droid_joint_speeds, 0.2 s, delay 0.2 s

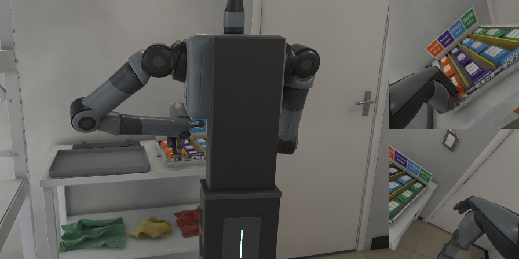R joints 9 -3 14 143 3 -115 -10, 424 -315 252, 0 0 -100, 100 0 0, 96, tips 17 -13 122, 29 106 123, 6 107 125, -18 107 121. L joints 3 58 -64 136 -14 -78 87, 367 144 52, 3 0 -100, -99 -14 -3, 0, tips 16 -37 123, 24 -53 125, 6 -54 125, -13 -42 58. Torso joints 758. Base. Camera -1057 233 511, 97 -10 -24, -10 -99 2

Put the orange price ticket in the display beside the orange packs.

[0.00, 0.00, 0.00, 0.00, 0.00, 0.00, 0.00, 0.00, 0.000, 0.000, 0.000, 0.000, 0.000, 0.000, 0.000, 0.000, 0.000, 0.000, 0.000, 0.000, 0.00, 0.00, 0.01, 0.02, 0.01, -0.02, -0.01, 1.00, 0.000, 0.031, 0.005, 0.000, -0.020, 0.005, 0.000, -0.014, 0.007, 0.000, 0.000, 0.000, 0.000, 0.000, 0.000, 0.00]
